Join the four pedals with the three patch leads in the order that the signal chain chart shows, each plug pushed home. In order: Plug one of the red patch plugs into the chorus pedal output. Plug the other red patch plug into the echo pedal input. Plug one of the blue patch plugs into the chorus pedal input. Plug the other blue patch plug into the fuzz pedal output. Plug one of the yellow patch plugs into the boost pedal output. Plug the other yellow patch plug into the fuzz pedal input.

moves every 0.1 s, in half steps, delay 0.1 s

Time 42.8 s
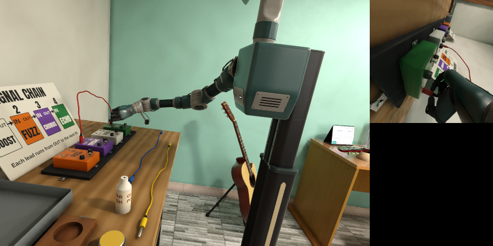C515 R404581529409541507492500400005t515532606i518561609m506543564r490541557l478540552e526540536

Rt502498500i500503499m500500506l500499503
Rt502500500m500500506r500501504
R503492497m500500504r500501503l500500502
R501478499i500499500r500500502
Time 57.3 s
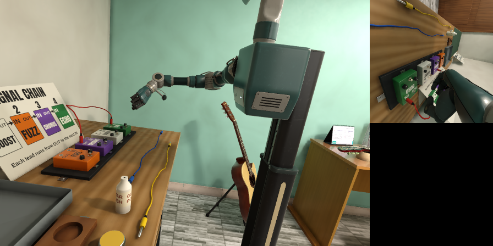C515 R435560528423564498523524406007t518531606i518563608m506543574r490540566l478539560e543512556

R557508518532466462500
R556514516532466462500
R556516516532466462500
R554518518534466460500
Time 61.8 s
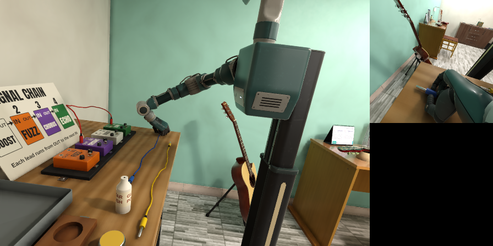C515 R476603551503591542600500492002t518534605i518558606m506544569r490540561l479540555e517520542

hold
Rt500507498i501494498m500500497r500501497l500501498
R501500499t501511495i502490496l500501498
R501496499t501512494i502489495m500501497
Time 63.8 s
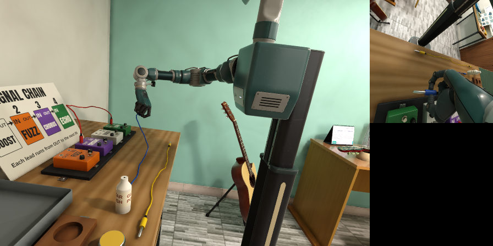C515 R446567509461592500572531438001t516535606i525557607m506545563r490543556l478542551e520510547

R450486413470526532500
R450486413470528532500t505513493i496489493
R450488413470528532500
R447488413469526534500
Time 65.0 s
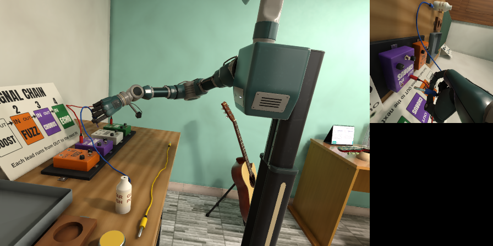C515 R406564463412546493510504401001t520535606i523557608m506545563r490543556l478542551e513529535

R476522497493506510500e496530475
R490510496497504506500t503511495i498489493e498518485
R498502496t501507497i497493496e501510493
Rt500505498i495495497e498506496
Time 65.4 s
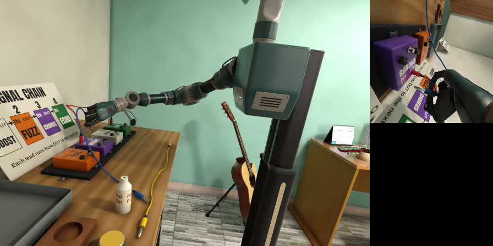C515 R400567463409541495505500400002t520535606i524557608m506545563r490543556l478542551e511535530

hold
Ri499495497
Ri501496498
hold
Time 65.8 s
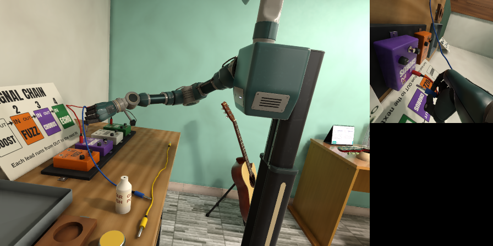C515 R400568463409541496505500400003t520534606i518558608m506545563r490543556l478542551e511535529

hold
hold
hold
R503512500501500501500
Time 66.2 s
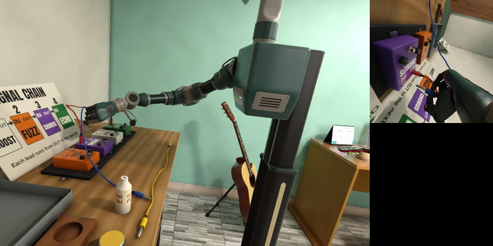C515 R400568463409541496505500400003t520534606i519558608m506545563r490543556l478542551e511535529

R501524501504500501500
R501530501506500503500
R501522499
R503516497
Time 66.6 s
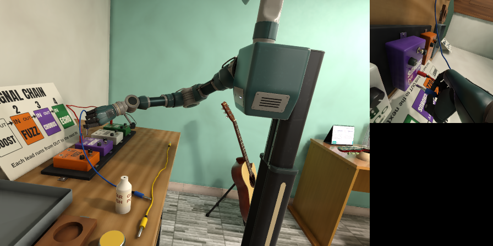C515 R400572464408540496505502400003t520534606i519558608m506545563r490543556l478542551e512537528

R503506497
hold
hold
hold
R503506497
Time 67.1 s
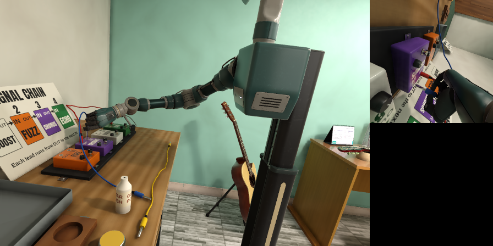C515 R400574464408539497505503400003t520534606i519558608m506545563r490543556l478542551e512539527

R501512499
R503516497
R503514497
R503508497
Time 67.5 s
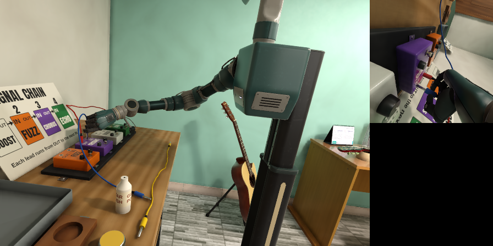C515 R400577464408539497505503400003t520534606i519558608m506545563r490543556l478542551e513541526

hold
R503500497
hold
Rt500506497i501494497
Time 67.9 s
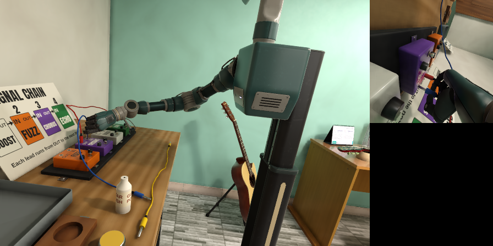C515 R400578464408539497505503400003t520534606i519558608m506545563r490543556l478542551e513542525

hold
hold
R504506496
R507514495
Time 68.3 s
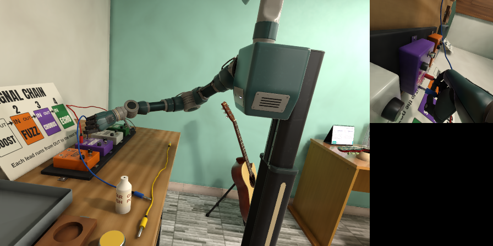C515 R400578464408539497505503400002t519534606i519558608m506545563r490543556l478542551e513542525

R507518495
R506518497t501504499i501495498
R503512497t500501500i500498500
R501500499t501499500i500501500
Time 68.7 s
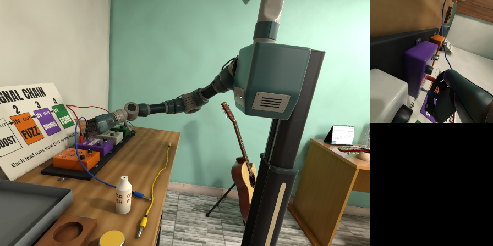C515 R400581463408539497505503400002t518535606i519558608m506545563r490543556l478542551e514544524

Rt501498500i500502500
Rt501497501i500502500
Rt500497500i500503500
Rt500496500i500504499
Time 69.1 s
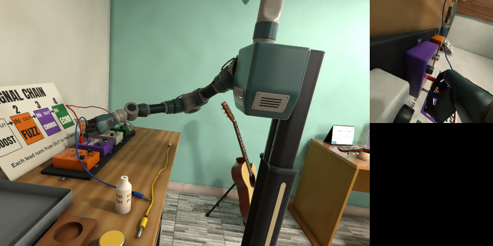C515 R400581464408539497505503400005t519533606i518560608m506545563r490543556l478542551e514544524

Rt500498500i500503500
Rt499499500i499503500m500499502r500499502l500499501
Rm500498506r500499504l500498504
R503496497t499499500m500498507l501497504
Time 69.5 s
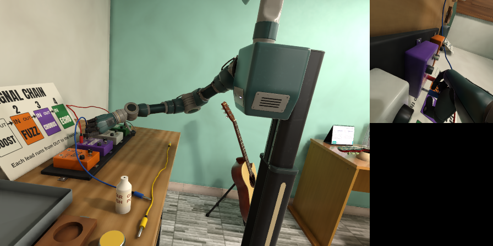C515 R400581464408539497505503400010t519530606i518565608m506545564r490542557l478541551e514544524

R503486497t499499500m500499507r500499506l501499505
R503472497t499501500i500498500m500500506r500499507l501499506e492480512
R500464497t500503499i501498499r500499505l501500504e491472516
R501464499t500502500i500498500
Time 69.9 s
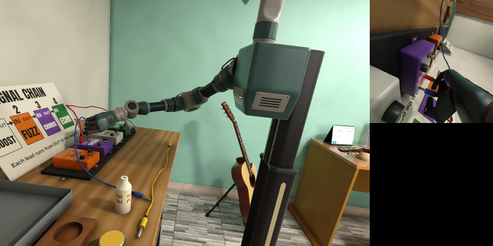C515 R400579463408539497505503400010t518529606i517565608m506543572r490541563l478539557e513542525

R503476497t500502499i500498499
R503490497t500500501i500500501
Rt500501499i500498499
Rt500501501i500498501
Rt500504500i501495500
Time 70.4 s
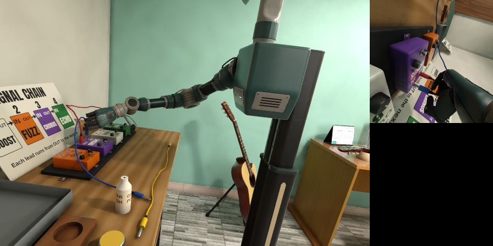C515 R400574464408539497505503400006t518532606i518563607m506543574r490540566l479539559e512538527

hold
Rt500503500i501495500
Rt500502500i500495500
Rt500502500i500495500
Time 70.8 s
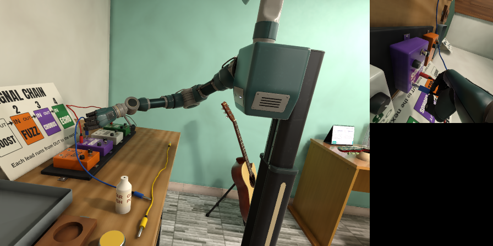C515 R400574464408539497505503400000t518535606i519558608m506543574r490540566l479539559e512538527

Ri500495500
Rt500500499i500498499
Rt501507496i502492495m500500498r500500498l500501498
Rt502513492i503487491m500500497r500500497l500500497
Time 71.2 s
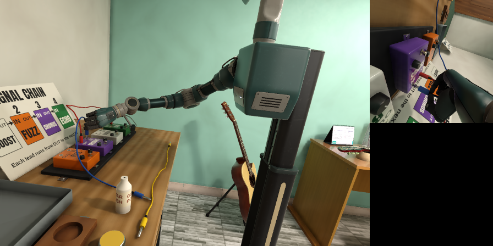C515 R400574463408539497505503400000t518536607i519554609m506543574r490540566l479539559e512538527

R501500499t502514492i503486491m500500497l501500497
R501512499m500500497r500500497l501501498
R504524498m500500497r500500497l501501498
R506536500m500500497l500500498
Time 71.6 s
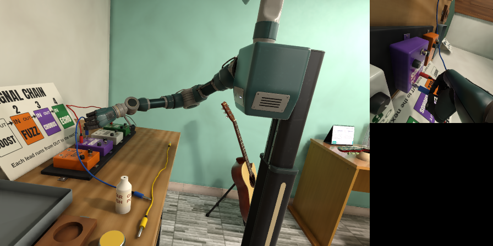C515 R400574463408539497505503400000t518537606i519554608m507543570r490540562l479540556e512539527

R504538498m500500497r500501497l500500498
R506544500
R504546501m500500497r500501497l500501498
R504532501
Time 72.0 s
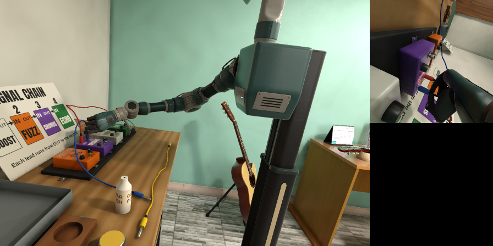C515 R400579463408538497505502400000t518537605i519554608m507543567r490541559l479540553e513543524

hold
Rm500501498r500501499l500501499
hold
R504530501t502511494i503487492r500501499
R504518501t501508496i502490494m500501499r500501499
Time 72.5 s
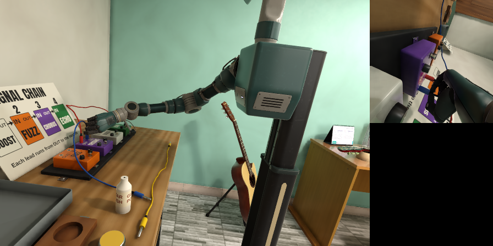C515 R400579463407538497504502400000t518537605i519554608m507544563r490542557l478542551e514544523

R504502501t501506498i502492496
R504492498t500504499i501494497
R504484498t499503499i500494497e496482513
R504482498i500495497m500499502r500500501e496484510
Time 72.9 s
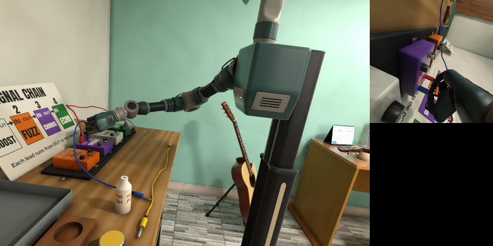C515 R400579463408540497505503400000t518537606i519554609m507545562r490543556l478542551e513542525

R501482499t500502499i501496498m500499503r500499502l501499502
R501488499m500499504r500499503
Rt500501500m500500503r500499503l501499503
Ri500497499m500500503r500499503
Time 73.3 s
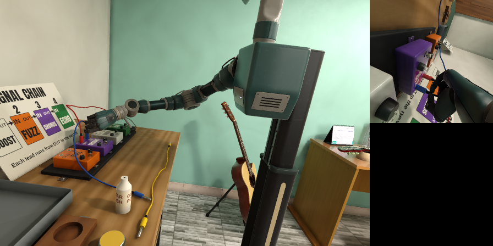C515 R400577463408540497505503400000t518538606i519554609m507544566r490542559l479541553e513540527

Rt499500500m500500503l500499502
Rr500500502
R501496499t499499500i500501499m500500502r500500502l500500502
R503496497t500496500i500506499m500500502r500499503l500500502
R506496497t500494500i499509499r500499503
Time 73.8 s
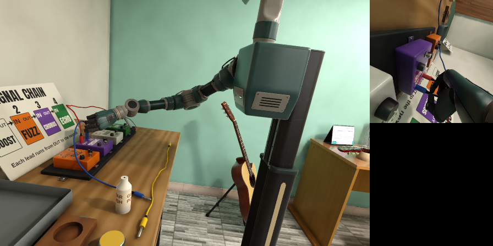C515 R400577464408539497505503400000t518537606i519554608m507544570r490541562l478540556e513540527

R511496497t500494501i499508500m499500502r500499503l500500502
R528494499i499504500m499500504
R548490498
R569480499500500497500m500500502l501499501e536482544
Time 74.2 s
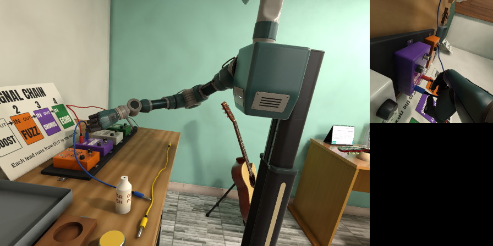C515 R404576464408539497505503400007t518531607i518563608m506544573r490540566l478540558e514539529

R582466500498502490500e550490543
R584450501495506476500
R579436497492510468500
R571440479490512461500
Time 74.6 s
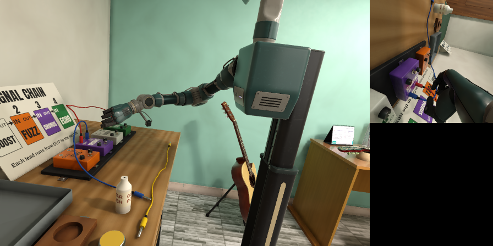C515 R420568464413549498502500400008t518531607i518563608m506544574r491540566l479539559e523536538

R566456458490514455500
R561476437490514452500
R558492423490512455500
R555502414490512458500
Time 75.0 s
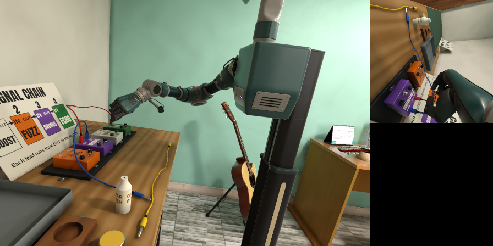C515 R435562455433574501492493401008t518531607i518563608m506544574r491540566l479539559e523535538

R552508412490512458500
R550512410490512458500
R549516409490512458500
R547516408490510458500
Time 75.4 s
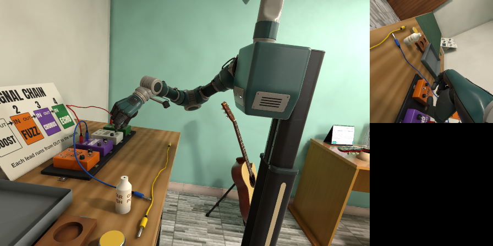C515 R446564437458591499481490402008t518531607i518563608m506544574r491540566l479539559e515541527

R547518408491510459500
R547520408490512461500
R547522410490512461500
R546526412491510459500
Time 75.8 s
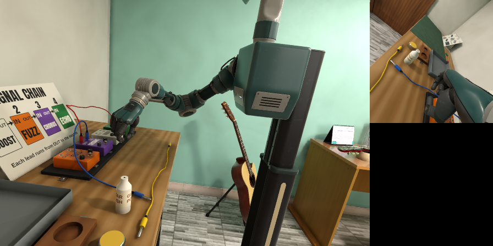C515 R457569418486599495470491405008t518531607i518563608m506544574r491540566l479539559e507547513

R546532412490510458500
R545542416490512458500
R541552426490512461500
R529564448492510465500
